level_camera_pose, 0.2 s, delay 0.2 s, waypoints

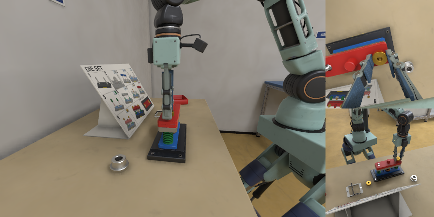R 14 130 400, 0 100 0, -16 0 -99, 33. Base. Camera 272, 0 30 95, 100 1 0
R503532350500600500484500401033 B500500500

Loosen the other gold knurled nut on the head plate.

R503533350500600500484500401044
